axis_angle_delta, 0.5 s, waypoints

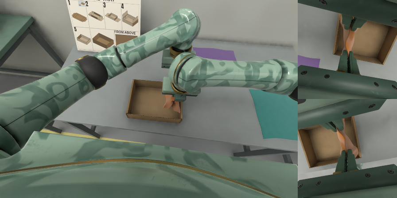R 367 -68 967, 28 -3 -96, 2 -100 4, 4. L 439 -59 969, -10 -4 -99, 0 100 -4, 4. Base. Head 7 63. Camera 113 8 1400, 45 5 -89, 12 -99 0

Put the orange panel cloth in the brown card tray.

right position: 0.0 -1.5 -3.5; rotation: -0.90 0.43 0.00 3.2; gripper: 0.6
left position: 0.0 -1.4 -3.5; rotation: -0.89 0.45 -0.01 3.4; gripper: 0.2
base: 0.0 0.0 0.0
